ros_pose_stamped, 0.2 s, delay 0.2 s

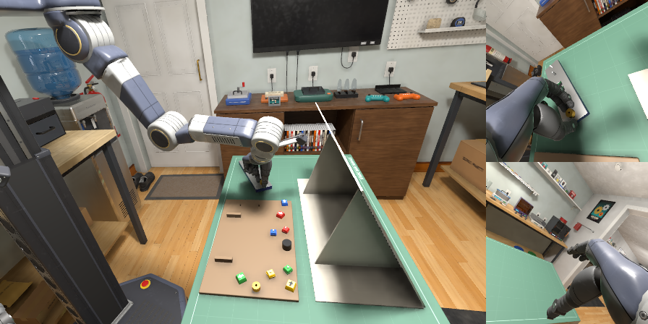R 484 -237 250, 64 -5 -77, 76 -6 64, 96, tips 15 -12 123, 21 106 124, 4 106 125, -13 107 122, -28 104 102. L 488 357 34, 0 0 -100, 62 -78 0, 20, tips 15 -30 124, 24 -64 126, 6 -64 126, -10 -41 66, -21 -39 59. Base. Camera 734 -234 471, -40 77 -49, 90 43 -7
right_pose: {position: {x: 0.4844, y: -0.2368, z: 0.2498}, orientation: {x: 0.688, y: 0.640, z: 0.233, w: 0.250}}
right_gripper: {position: 0.0960}
right_thumb: {thumb_x: 0.0150, thumb_y: -0.0121, thumb_z: 0.1230}
right_index: {index_x: 0.0211, index_y: 0.1057, index_z: 0.1242}
right_middle: {middle_x: 0.0040, middle_y: 0.1064, middle_z: 0.1253}
right_ring: {ring_x: -0.0125, ring_y: 0.1067, ring_z: 0.1216}
right_little: {little_x: -0.0281, little_y: 0.1044, little_z: 0.1022}
left_pose: {position: {x: 0.4884, y: 0.3566, z: 0.0342}, orientation: {x: 0.945, y: 0.328, z: -0.001, w: 0.001}}
left_gripper: {position: 0.0195}
left_thumb: {thumb_x: 0.0150, thumb_y: -0.0298, thumb_z: 0.1244}
left_index: {index_x: 0.0240, index_y: -0.0645, index_z: 0.1255}
left_middle: {middle_x: 0.0061, middle_y: -0.0641, middle_z: 0.1256}
left_ring: {ring_x: -0.0099, ring_y: -0.0405, ring_z: 0.0662}
left_little: {little_x: -0.0215, little_y: -0.0386, little_z: 0.0592}
base: {forward: 0.0000, left: 0.0000, turn_left: 0.000}

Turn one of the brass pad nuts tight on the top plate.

right_pose: {position: {x: 0.4846, y: -0.2368, z: 0.2498}, orientation: {x: 0.688, y: 0.640, z: 0.233, w: 0.250}}
right_thumb: {thumb_x: 0.0149, thumb_y: -0.0120, thumb_z: 0.1231}
right_index: {index_x: 0.0211, index_y: 0.1056, index_z: 0.1243}
right_middle: {middle_x: 0.0039, middle_y: 0.1063, middle_z: 0.1253}
right_ring: {ring_x: -0.0126, ring_y: 0.1067, ring_z: 0.1216}
left_pose: {position: {x: 0.4886, y: 0.3563, z: 0.0343}, orientation: {x: 0.945, y: 0.327, z: -0.002, w: 0.001}}
left_gripper: {position: 0.0082}
left_thumb: {thumb_x: 0.0150, thumb_y: -0.0348, thumb_z: 0.1243}
left_index: {index_x: 0.0240, index_y: -0.0585, index_z: 0.1255}
left_middle: {middle_x: 0.0061, middle_y: -0.0581, middle_z: 0.1256}
left_ring: {ring_x: -0.0099, ring_y: -0.0406, ring_z: 0.0654}
left_little: {little_x: -0.0213, little_y: -0.0386, little_z: 0.0593}
base: {forward: 0.0001, left: 0.0000, turn_left: 0.000}
